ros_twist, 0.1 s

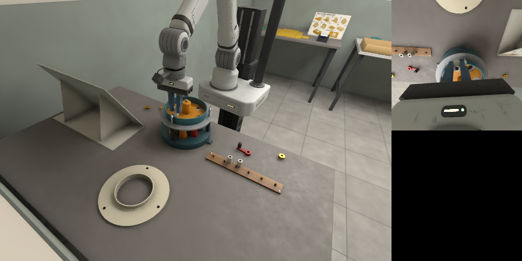R 558 68 204, 1 0 -100, 23 -97 0, 16. Base. Camera 993 458 578, -64 -44 -63, -59 80 5

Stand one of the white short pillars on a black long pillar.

twist: {linear: {x: -0.011, y: -0.087, z: 0.000}, angular: {x: 0.02, y: -0.02, z: -0.50}}
gripper: {position: 0.000}
cmd_vel: {linear: {x: 0.000, y: 0.000}, angular: {z: 0.00}}
